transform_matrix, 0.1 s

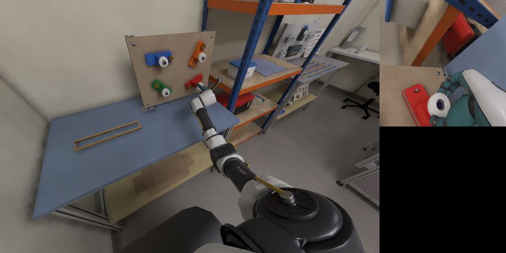R 727 -501 964, 100 2 0, 1 -77 -64, 39, tips 16 19 124, 24 73 125, 7 73 125, -10 43 55, -22 42 51. Base. Head -30 42. Camera 106 -46 1383, 58 -37 -72, -50 -87 4
matrix: 0.011 0.015 1.000 0.727 -0.637 -0.770 0.019 -0.501 0.770 -0.638 0.001 0.964; gripper: 0.039; thumb: 0.016 0.019 0.124; index: 0.024 0.073 0.125; middle: 0.007 0.073 0.125; ring: -0.010 0.043 0.055; little: -0.022 0.042 0.051
base: 0.000 0.000 0.000
head: -0.521 0.732

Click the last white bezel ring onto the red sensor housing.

matrix: 0.012 0.013 1.000 0.731 -0.637 -0.770 0.018 -0.502 0.770 -0.637 -0.001 0.964; gripper: 0.024; thumb: 0.019 0.056 0.111; index: 0.022 0.054 0.120; middle: 0.006 0.055 0.119; little: -0.021 0.042 0.050
base: 0.000 0.000 -0.001
